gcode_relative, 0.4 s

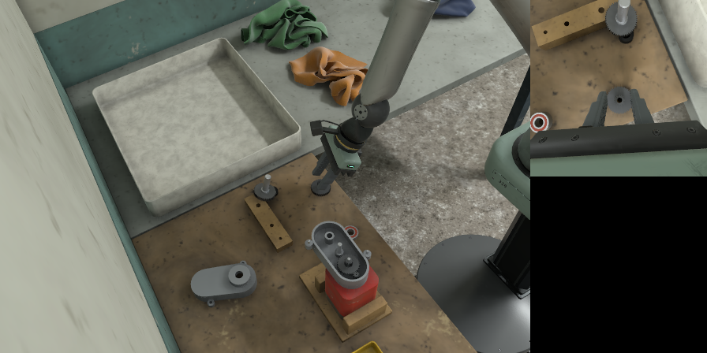R 444 -271 43, 46 -13 -88, -28 -96 0, 33. Camera 832 335 987, -23 -57 -79, -87 48 -9

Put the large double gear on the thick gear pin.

G91 G1 X-0.2 Y0.7 Z-12.4 A0.1 B0.5 C0.0 S33.3
